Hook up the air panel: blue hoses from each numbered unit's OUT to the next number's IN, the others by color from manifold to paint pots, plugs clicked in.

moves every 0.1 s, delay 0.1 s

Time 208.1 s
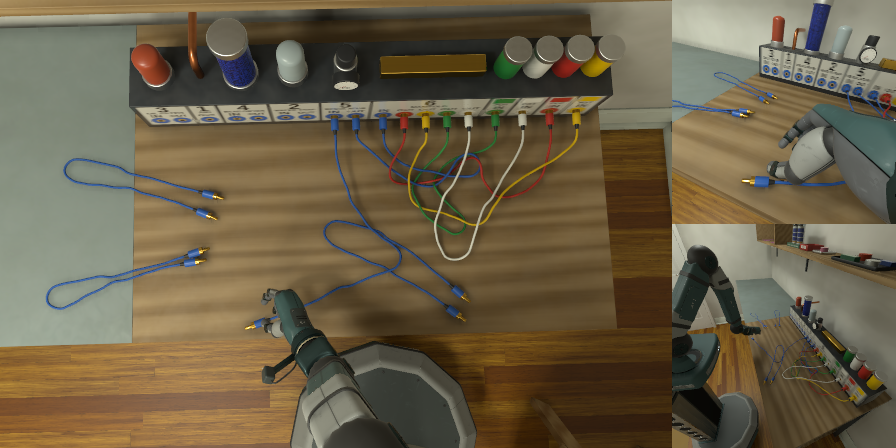C583 R469803241449586496490499599013t515527624i515567625m507543574e508673206

R496515495
R498506498
hold
hold
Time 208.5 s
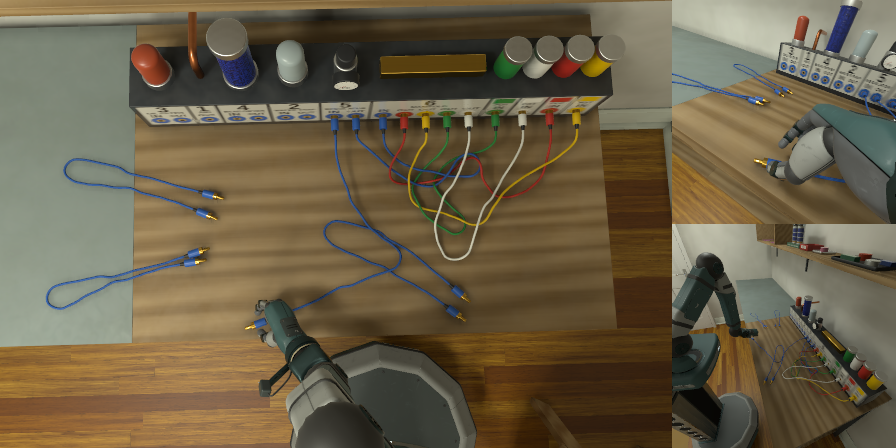C583 R467808239451587495485497599013t515527624i515567625m507543574e505677209

hold
hold
hold
R500500499
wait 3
R500508500
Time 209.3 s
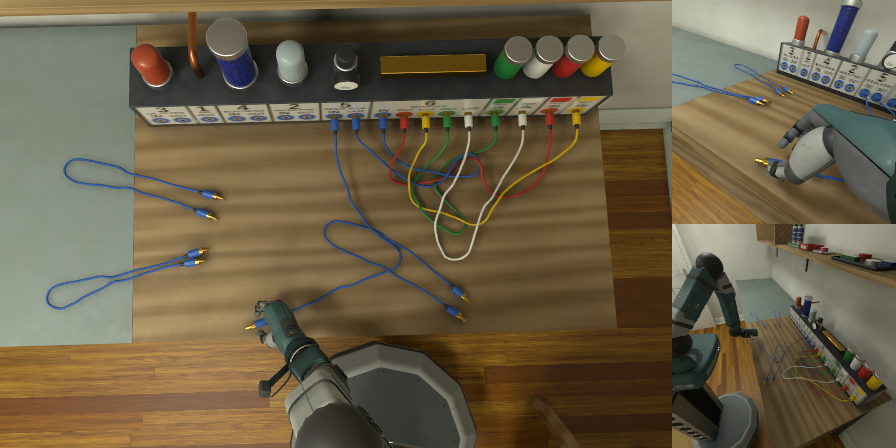C583 R467808239451587495485497599013t515527624i515567625m507543574e505677208

R500515500500501501500
R500518500
R500515500t501504500i500496500
R500509500
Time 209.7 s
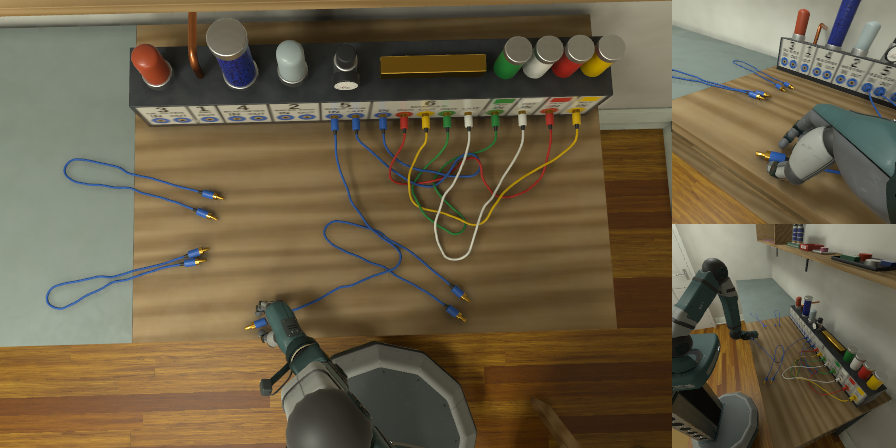C583 R467815239450587495486497599012t515527624i515567625m507543574e501683212

Rt501500500i500501500
Rt499504499i500496499
Rt499511497i501490497m500500497
Rt500517495i502484495
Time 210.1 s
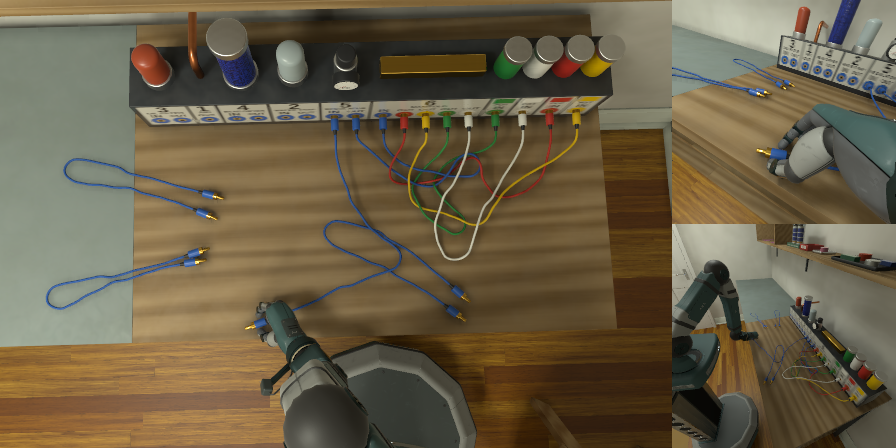C583 R467815239450587495485497599005t517532623i516561624m507543573e501684213

Rt500515496i502487496m500500497
Ri502488496m500500497
R501501500500501502500t500514496i502488496m500500497
R501502500499507508500m500500497
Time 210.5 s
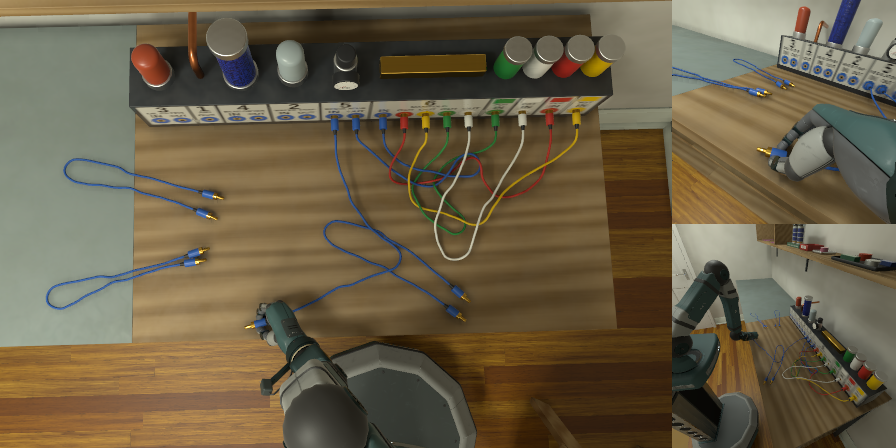C583 R467815239450586495486497599002t517534623i516560624m507543569e501684213

R503503500498512516500t500511497i502490497m500500497
R504504499498514521500t499508498i501493498m500500497
R503504499499513521500i501491497m500500497
R502503499499508514500t500513496i502487496
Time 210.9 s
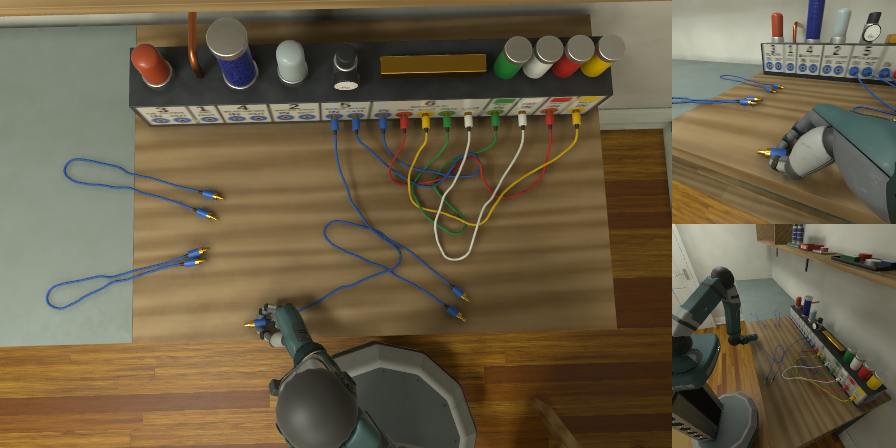C583 R467815239429571504504499600002t516534623i516560624m507543565e497694218

Ri502486495m500501498
Rt501515495i502485495
hold
Rm500501499
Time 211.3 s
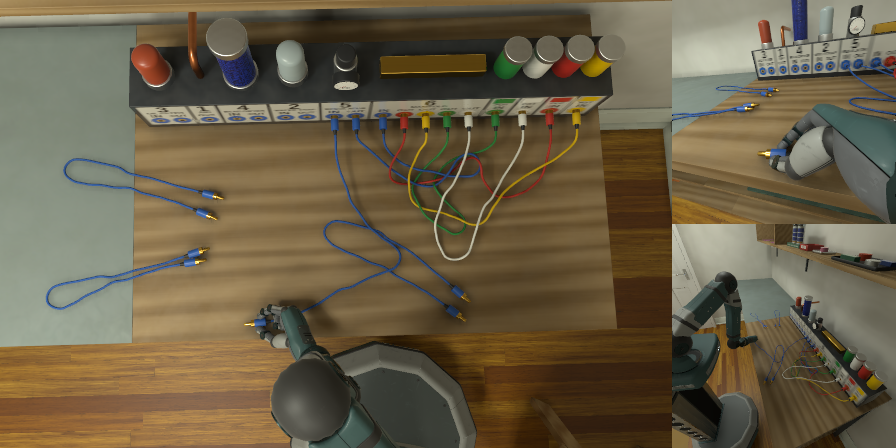C583 R467815239426567505507499600002t516535623i516560624m507544564e496696219

hold
R501499500t502516494i503483494
R501489501498502501500t502518494i503482493
R500477505495504504500t502518493i503481493
R500468519490511508500t501512496i502488496
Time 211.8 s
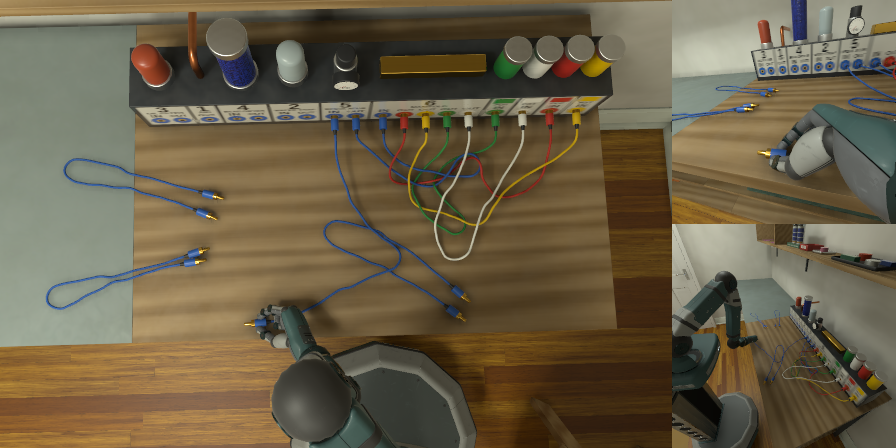C583 R467813239425566505508501600002t516535624i516560624m507545563e498691217

R501467534485518512500t500506498i501493498
R501471546481522514500t501507498
R501477551480524515500t501510497i502490497
R502481554481525515500t501513496i502488496
